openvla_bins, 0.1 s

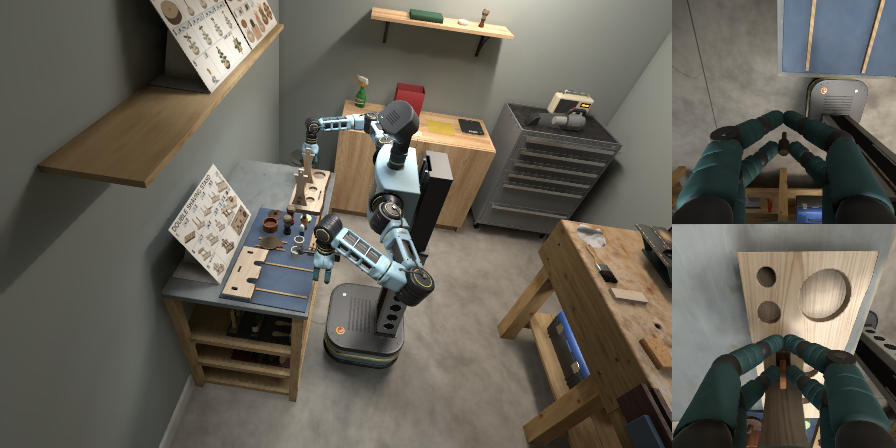R -143 -303 1875, -12 81 57, 99 16 -2, 0, tips 19 -7 130, 19 6 130, -19 9 131, -19 -11 131. L -47 176 1193, -11 74 67, 10 -66 74, 0, tips 19 6 130, 19 -7 130, -19 -13 131, -19 12 131. Base. Camera 1155, 11 -73 -67

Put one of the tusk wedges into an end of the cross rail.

128 130 129 128 128 128 1 128 128 128 128 128 128 128 128 128 128 128 128 128 128 128 128 128 128 0 128 128 128 128 128 128 128 128 128 128 128 128 128 128 128
